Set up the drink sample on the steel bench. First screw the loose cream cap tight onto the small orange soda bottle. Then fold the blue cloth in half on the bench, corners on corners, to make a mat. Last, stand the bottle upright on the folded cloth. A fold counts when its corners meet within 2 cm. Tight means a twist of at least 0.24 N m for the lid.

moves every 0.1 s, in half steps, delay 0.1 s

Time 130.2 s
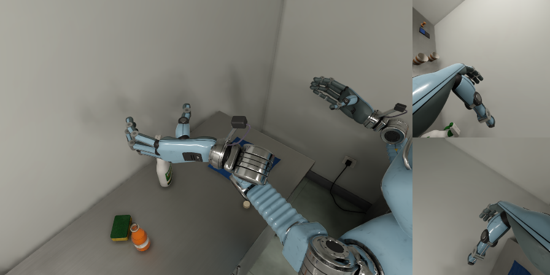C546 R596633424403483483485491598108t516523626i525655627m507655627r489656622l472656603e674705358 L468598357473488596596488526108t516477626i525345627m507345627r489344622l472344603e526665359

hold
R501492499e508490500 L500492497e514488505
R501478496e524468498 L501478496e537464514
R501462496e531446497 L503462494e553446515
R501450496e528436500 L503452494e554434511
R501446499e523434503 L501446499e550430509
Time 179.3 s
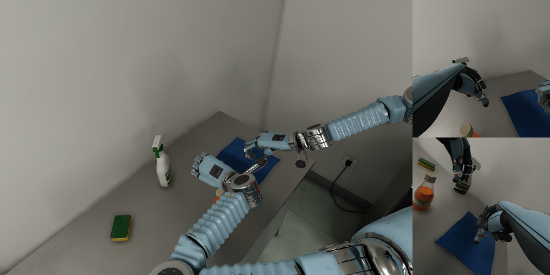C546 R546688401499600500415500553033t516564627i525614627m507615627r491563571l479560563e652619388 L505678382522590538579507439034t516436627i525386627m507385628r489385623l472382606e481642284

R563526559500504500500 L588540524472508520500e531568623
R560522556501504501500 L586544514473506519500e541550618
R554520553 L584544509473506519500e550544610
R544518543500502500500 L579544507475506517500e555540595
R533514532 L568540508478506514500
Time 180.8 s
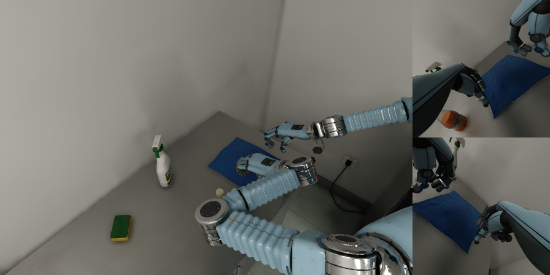C546 R565698423499600500418499557033t516564627i525614627m507615627r491563571l479560563e664621387 L536697389499600501572502430034t516436627i525386627m507385628r489385623l472382606e500661323

R451528539 L450528537
R441534549 L440536545500500500500
R440538550e410514504 L438540546e484490485
R445538545 L444540540500500500500
R461534532503500500500 L461538529
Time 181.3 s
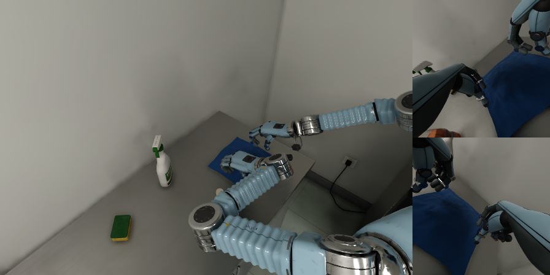C546 R550708435499600499417500556033t516564627i525614627m507615627r491563571l479560563e642625388 L521707400499600500572501430034t516436627i525386627m507385628r489385623l472382606e496659319

R476532519 L478534517
R489532511 L489532509
R493530507 L494528506
R496516504 L497516503
R499504501 L500504500
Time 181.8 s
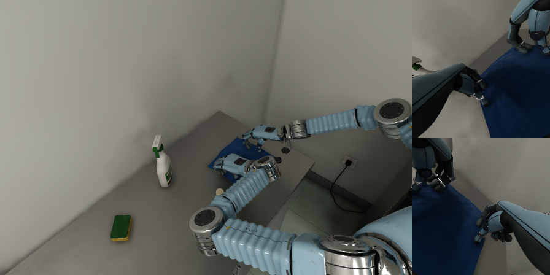C546 R546715438499600500417499556033t516564627i525614627m507615627r491563571l479560563e634630387 L517715403499600500572501430034t516436627i525386627m507385628r489385623l472382606e497662317

hold
hold
R500504500 L500506500
R503508500 L500510500
R501508499 L501510499
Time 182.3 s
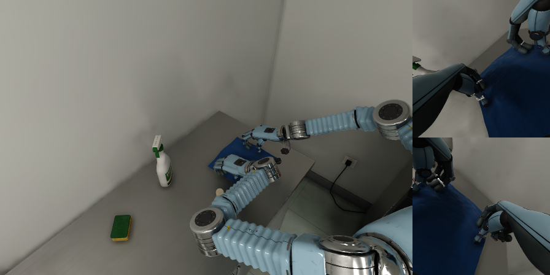C546 R546716438499600500417499556033t516564627i525614627m507615627r491563571l479560563e634632386 L517716403499600501572501430034t516436627i525386627m507386628r489385623l472382606e497663317

R500504500 L501506499
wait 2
R500506500
L501506499r500503500l500503500
Rt500506500i500497500m500497500r500500499l501500498 Lt500494499i500504499m500503499r500506500l500506500
Rt500511499i499494500m500494499r500499496l501500496 Lt501487498i499509499m500505499
Rt501515497i499491499m500491498 Lt501482497i499512499m500507499l500504500
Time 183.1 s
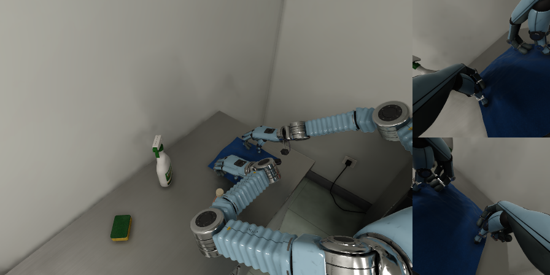C546 R546717438499600501418499557030t516567627i525613627m507613627r491563571l480561562e633632386 L517716403499600501572502430030t516434627i525388627m507387627r489389623l472386606e497663317

Rt501513497i499491499m500491498r499500496l501500496 L500506500t501485497i499511499m500507499r500505500l500505500
R503506500t500506499i500495500m500495500r499500496l501500497 Lt500493499i500506500m500505500r500506500l500506500
Rt500500502m500499501l501500497 L500504497t499501502i500501501r500506500l500506500
Rt500496500i501500501r500500496l500500497 Lt499505502
Rt500495500i500501501m500502501r500500496l500500497 Lt499506500i500498501m500500501r500503500l500503500
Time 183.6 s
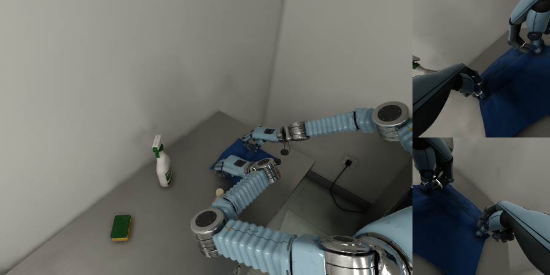C546 R546717438499600501417499556008t517580626i525604626m507604626r491562565l479561556e634632386 L517717403499600501572502430005t517419625i524398626m507395626r489397623l472394606e497663317

Rt500499500i500497501m500497501r500500496l500500497 Lt500502500i501503501m500505501r500507500l500506500
Rr499501498
Rt499499502i500499501m500498501r500501502l501500501 Lt500502501i500500501m500502500r500501500l500501500
Rt499495502i501503500m500503500r500500503l501500502 Lt499506502i500495500m500496500r500493500l500493500
Rt499492502i501506500m500506500r500500508l501500507 Lt499509502i500492500m500493500r500489500l501489500
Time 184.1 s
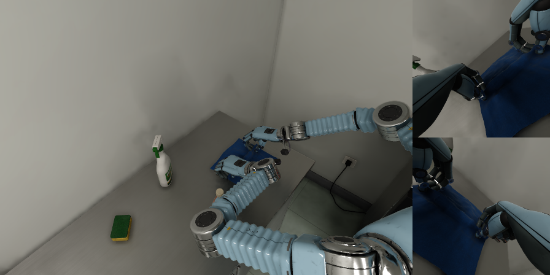C546 R546716438499600501418499556007t517578626i525602627m507602627r491562562l479561554e634632386 L517716403499600501572501430005t517421626i525400627m507399627r489402623l472399606e497663317

Rt499492502r500500505 Lt499509503r500491499
Rt500492502r500500504 Lt500508502
Rt500492502r500500503l501500502 Lt500507502
Rl501500502 Lt500507501
Rt500497499i500498500m500498500r499501503l501500502 Lt500502499i500502500m500502500r500502500l500502500
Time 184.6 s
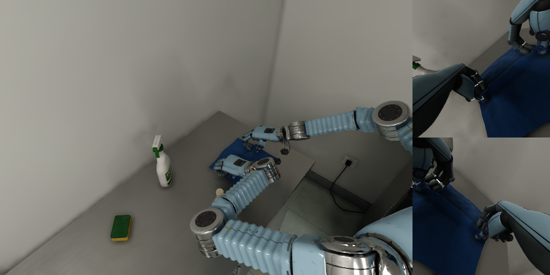C546 R546716438499600501417499556019t516572628i526608627m507608627r491562570l479561561e633632386 L517716403499600501572501430019t516428628i525392627m507393627r489392622l473389606e497663317

Rt500502500i499498500r499501500l501500500 Lt500498500m500501500r500506500l500506500
Rt501508497i499494499m500495498r500501497l501500497 Lt501492498i499505500m500503500
Rt500500499i500499500m500499500r500501500l501500500 Lt500500499i500501500m500501500r499500500l500499500
Rt500501499i500498501m500498501 Lt500499499i500502500m500502500r500499500l500499500
Rt500503498i500495500m500495500r499500500l500500501 Lt500496497i500506499m500504499r500506500l500506500
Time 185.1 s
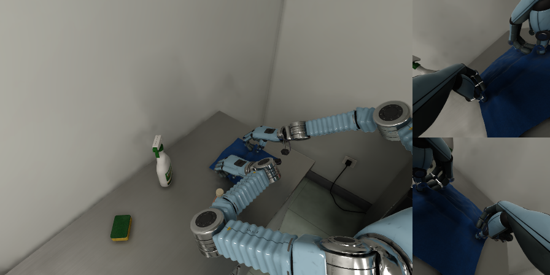C546 R546716437499600500418499557012t517576626i525604627m507605626r491563570l480561561e634632386 L518716403499600501572501430013t516425626i524396627m507395627r489396622l473393606e497663317

Rt501510496i499491499m500491498r500500496l501500497 L500508500t501489495i499510498m500506499
Rt501515493i498489497m500489496 Lt502484492i499512497m500507498
Rt501510496m500493498r500500496l501500496 Lt501488495m500505499
Rt500504500i500497500m500497500r499500496l501500497 Lt501494498i499505499r500502500l500502500
Rt500501501i500498501m500499501l501500497 Lt500496500i499504500m500502501
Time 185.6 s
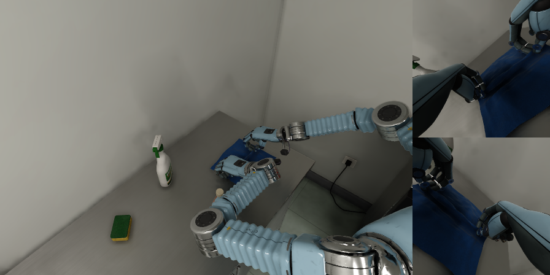C546 R546717438499600500417499556000t517583623i524597626m507597625r491562566l480561558e633632386 L517717403499600501572501430000t517416622i525403625m507402625r489402622l473400606e497663317

R503506503t500499501i500499500r500500496l500500497 Lt500499501i499503500m500501500r500502500l500502500
Rt500503499i500497500m499497499r500500496l500500497 Lt501495499i499505499m500502500
Rt500506498i499496499m499496498l500500497 Lt501493497i499506498m500503499
Rt501512495i499492498m499492497r499501498l500501497 L499506499t501491496i499508498m499504499
Rt501514494i498491497m500491497r499501498 Lt501489495i499510498
